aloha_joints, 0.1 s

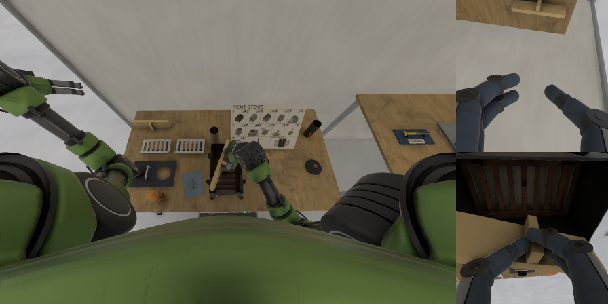R joints -37 -14 139 -5 -84 -144, 331 9 256, -9 31 -95, -99 -12 5, 1, tips 0 -10 144, 12 2 144, -12 14 147. L joints 46 34 119 0 -104 -121, 529 574 500, 65 -13 -75, 5 99 -13, 30, tips 0 24 145, 12 -23 147, -12 -23 147. Torso joints 587. Base. Head 0 66. Camera 92 2 920, 41 0 -91, 0 -100 0
[0.803, 0.595, 2.075, 0.004, -1.815, -2.112, 0.24, 0.000, 0.024, 0.145, 0.012, -0.023, 0.147, -0.012, -0.023, 0.147, -0.646, -0.245, 2.425, -0.090, -1.472, -2.513, 0.00, 0.000, -0.010, 0.144, 0.012, 0.002, 0.144, -0.012, 0.014, 0.147, 0.587, 0.000, 0.000, 0.000, 0.001, 1.149]

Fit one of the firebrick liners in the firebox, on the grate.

[0.803, 0.595, 2.074, 0.005, -1.813, -2.112, 0.24, 0.000, 0.024, 0.145, 0.012, -0.024, 0.147, -0.012, -0.024, 0.147, -0.640, -0.240, 2.338, -0.018, -1.387, -2.603, 0.00, 0.000, 0.014, 0.131, 0.012, -0.007, 0.140, -0.012, -0.019, 0.127, 0.588, 0.000, 0.000, 0.000, 0.001, 1.149]
